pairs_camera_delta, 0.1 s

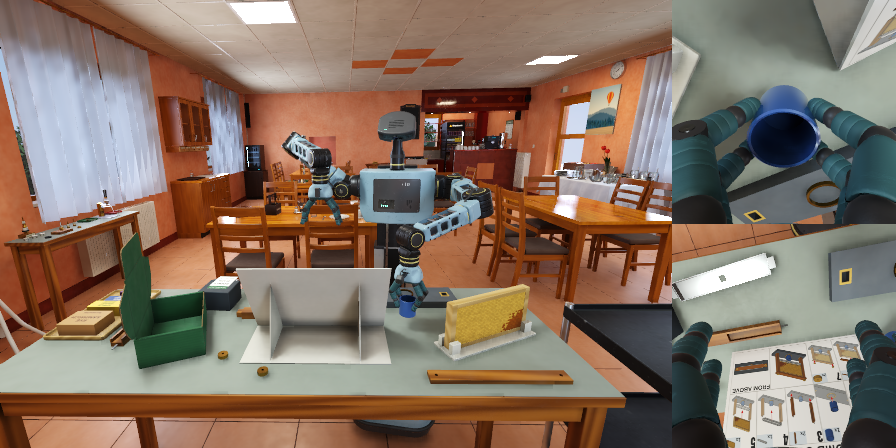R -53 -14 1182, 2 97 24, 98 3 -19, 112, tips 19 -66 131, 19 66 131, -19 66 131, -19 -66 131. L 231 255 1048, 2 97 24, -85 -11 51, 36, tips 19 26 130, 19 -26 130, -19 -26 130, -19 25 130. Base. Camera 590, -2 -97 -24

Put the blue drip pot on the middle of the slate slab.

R: position x=+0 y=+0 z=+0 rotation rx=-0.1 ry=+0.0 rz=+0.1 | L: position x=+0 y=-3 z=-1 rotation rx=+0.1 ry=+0.0 rz=-0.1 grip=-15 thumb thumb_x=-1 thumb_y=-14 thumb_z=-4 index index_x=+0 index_y=+21 index_z=-7 middle middle_x=+0 middle_y=+21 middle_z=-7 ring ring_x=+0 ring_y=-21 ring_z=-7
